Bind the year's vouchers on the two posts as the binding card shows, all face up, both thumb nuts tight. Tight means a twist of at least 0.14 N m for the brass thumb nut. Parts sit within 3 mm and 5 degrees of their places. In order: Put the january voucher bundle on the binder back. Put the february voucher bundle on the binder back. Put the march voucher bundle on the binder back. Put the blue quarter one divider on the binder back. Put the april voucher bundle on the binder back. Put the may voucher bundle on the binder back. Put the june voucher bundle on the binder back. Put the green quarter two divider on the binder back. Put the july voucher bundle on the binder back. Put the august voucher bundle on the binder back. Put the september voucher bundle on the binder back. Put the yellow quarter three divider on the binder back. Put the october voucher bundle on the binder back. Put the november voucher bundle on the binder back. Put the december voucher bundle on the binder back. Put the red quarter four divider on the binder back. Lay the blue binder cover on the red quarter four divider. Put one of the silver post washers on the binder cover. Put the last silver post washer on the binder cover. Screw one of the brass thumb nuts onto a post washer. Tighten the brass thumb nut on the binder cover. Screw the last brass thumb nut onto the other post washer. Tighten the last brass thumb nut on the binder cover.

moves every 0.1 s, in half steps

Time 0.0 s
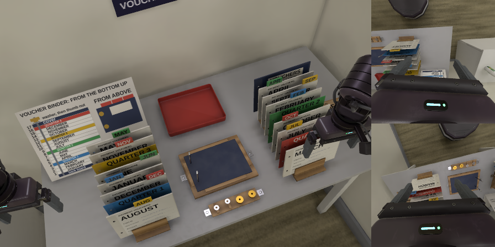C555 R577670344500600500402500481110e612577281 L399659304500600500402500481110e389573230

R500498498 L500498498
B502497501
B508489504
B515478509
B522468513
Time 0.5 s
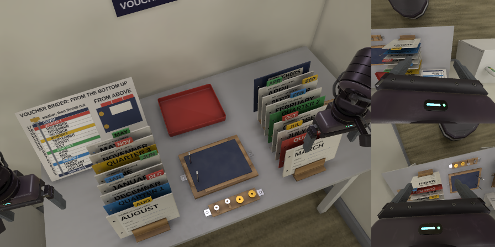C555 R579669350500600501402501479110e615577287 L402659306501600501402501479110e393573233

B529460515
L510498503 B534454517
B536451519
B536450520
R497496492 B535451520
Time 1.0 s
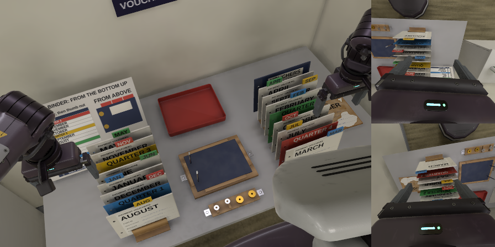C555 R592670380500600500404500472110e631577317 L419659324500600500404500472110e412573248

B532455518
B528462515
B522469512
B515478509
B507489505
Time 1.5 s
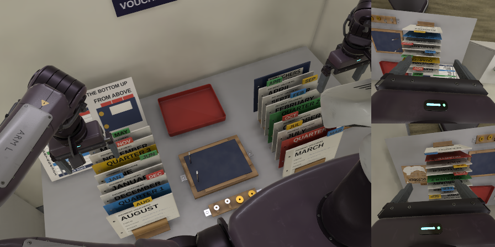C555 R599671400500600500405500467110e642577340 L428659336500600500405500468110e427573260

hold
hold
hold
hold
hold
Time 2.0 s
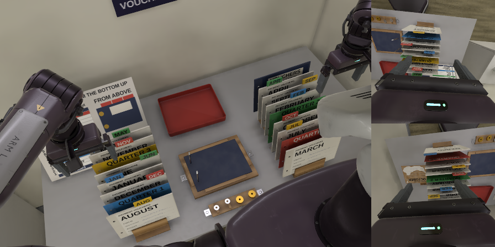C555 R598670398500600500405500467110e642577341 L427659334500600500405501468110e428573261

hold
hold
hold
hold
R500498496500498502460 L502500496500502500460
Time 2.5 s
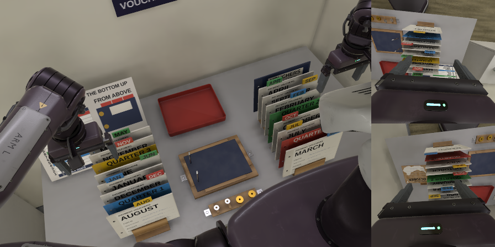C555 R599670399500600500406500467110e642577341 L428659335500600500405500468110e428573261

R506502498502490506460 L508504501504510496460e504494502
R514504497505478514460 L520512503507522492460e504494494
R518510493510460525500 L536520504513542485460e493512484
R515518487514442535460 L552528505519562479460e481530479
R499524486521434541460 L561532506526570474460e476542475
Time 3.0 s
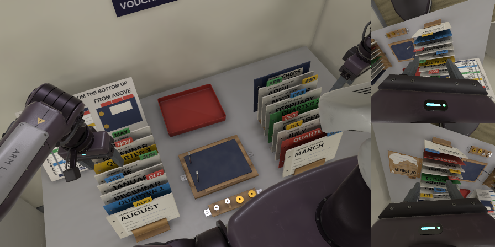C555 R601673397477597505425485435060e655587333 L437664336516598509401515506070e426576257

R479528489525430541460 L565534508530572474460e475546478
R459530493531430538463 L565534508535572476460
R441530494536430538500e521568483 L563530510539572477460
R427528491540432535500 L565528506545568479469
R419524489546434533500e504572502 L566524502551564479500
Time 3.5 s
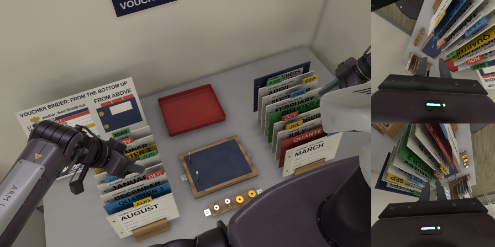C555 R587682396440580506486497401016e664609326 L455673339547585522433519572030e420590250

R409520486548436531500e497612512 L566520502557560480500
R401516488552438531500e481626519 L564518502561556484500e490572475
R399516486554440529500e471614522 L562516502565550486500e494566472
R395512487556442526500e460594529 L560512502567544488500e501542478
R389508483558444526500e452580535 L558510502571536489500e503512488
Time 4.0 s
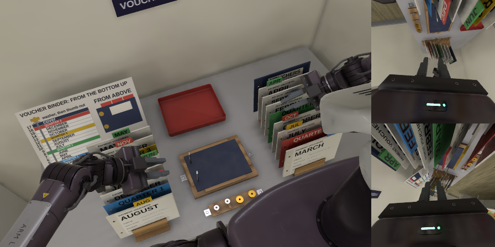C555 R558686393419559499536548420016e659638331 L473677340572558537475472593025e417607242

R384506479560444524500 L554506503578528491500
R382506473562444524500 L550504501582520493500
R384504469564446524500 L544502503582512495500
R384504465566446522500 L538500504584500497500
R387504463567448520500 L532500504584490501500
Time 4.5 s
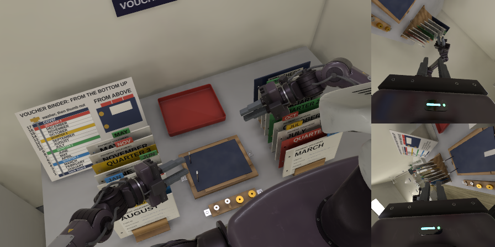C555 R525688386412545485547587486016e642654343 L485678342580517558482415549025e417615240

R391504459567450520500 L524502504580478503500
R395506455567450520500 L520504503578468505500
R401508452567450520500 L516508501573458507500e540626469
R409510452569450518500 L512514501567450508500e558636464
R417512451569450518500 L508520497559442508500
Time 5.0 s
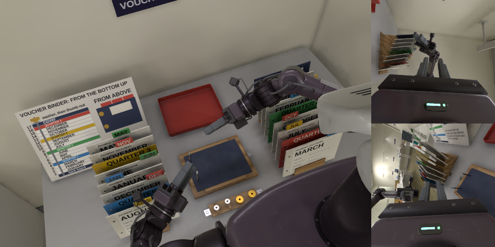C555 R497691374415545471520577560016e622658354 L489681343553472580484404477025e425645234

R421514453567450518500 L508526494553436507500
R429518454567450516500 L511538487542430505500
R437520458567450516500 L513546483534428504500
R443522462561454514500 L513550481524438502500
R450526465551464511500 L513550483514454501500
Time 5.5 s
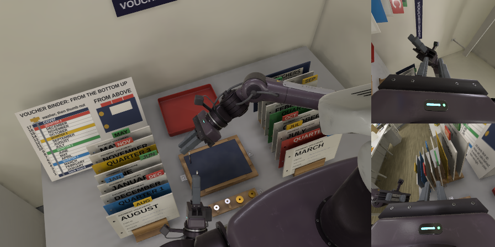C555 R478697363424554463475528593016e603653363 L491693339503445584514417446025e459677227

R454528471532478506500 L509538491506474502500
R458528477514490503500 L504524496502490500500
R469520484504496502500 L500512500
R481512489 L500504500
R494504492
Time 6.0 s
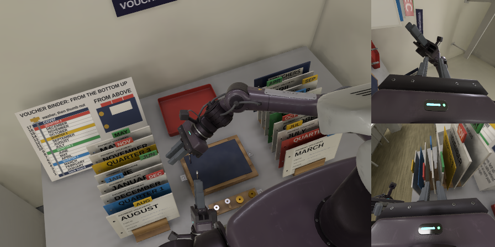C555 R469703358426556463467517593016e592654363 L492698338497444583519418446025e470682228

R500502496
hold
hold
R502498498
hold
L502498498
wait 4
R504496498 L504498498
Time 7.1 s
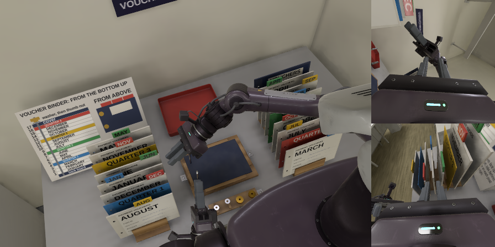C555 R469703358426556463467518593016e592654363 L492698338497444583519418446025e470682228

hold
L502498498
hold
hold
R494506494
R485512489
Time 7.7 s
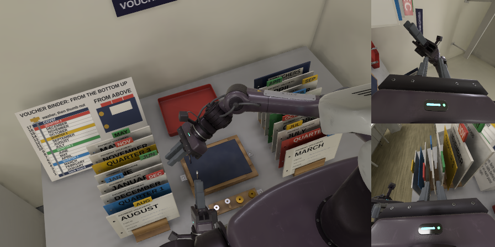C555 R468704357426556463467518593016e592654363 L492698338497444583519418446025e470682228

R473520484
R465526482
R471524484
R481516489502500500484
R492506495
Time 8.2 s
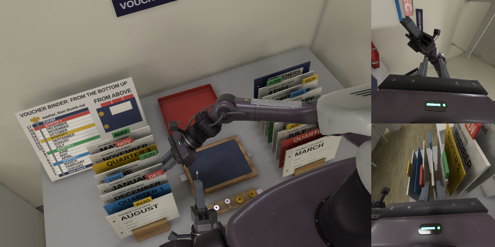C555 R460709354426557463467517593015e584656361 L492698338497444583519418446025e470682228

hold
hold
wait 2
R504496498
R504488500
R508476505
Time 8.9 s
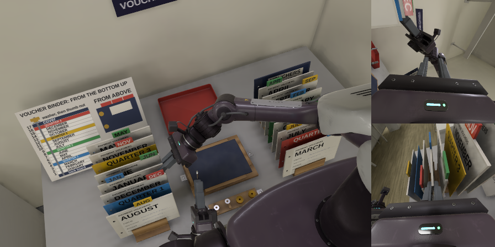C555 R460709354426557464467517593004e584656361 L492698338497444583519418446025e470682228

R519454513
R531434522
R550418531
R569412538
R591426542
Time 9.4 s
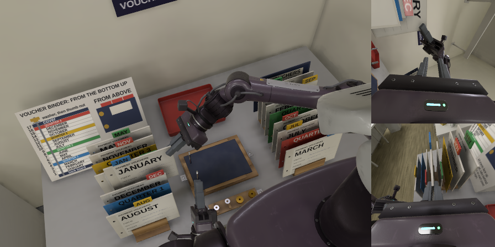C555 R471691361426557464467517593004e595649366 L492698338497444583519418446025e470682228

R607448545
R619468546
R625480546498500500500 L504498500
R623488542494500500500 L512498501
R611488539490500497500 L524498506
